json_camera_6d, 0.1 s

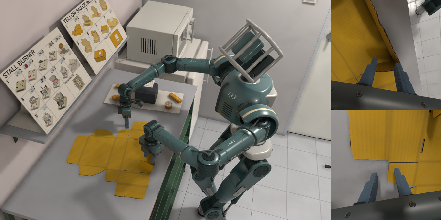R -213 77 1877, -2 85 52, 18 52 -84, 34. L -75 226 1621, -9 70 71, 70 55 -46, 36. Base. Camera 1308, 5 -76 -64
{"right": {"position": [-0.213, 0.077, 1.877], "rotation": [0.984, -0.078, 0.158, 0.175, 0.518, -0.837], "gripper": 0.034}, "left": {"position": [-0.075, 0.226, 1.621], "rotation": [0.711, -0.452, 0.539, 0.698, 0.549, -0.460], "gripper": 0.036}, "base": [0.000, 0.000, 0.000]}

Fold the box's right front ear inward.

{"right": {"position": [-0.214, 0.079, 1.879], "rotation": [0.985, -0.065, 0.158, 0.168, 0.523, -0.835], "gripper": 0.034}, "left": {"position": [-0.097, 0.242, 1.605], "rotation": [0.887, -0.275, 0.372, 0.454, 0.671, -0.586], "gripper": 0.036}, "base": [0.000, 0.000, 0.001]}
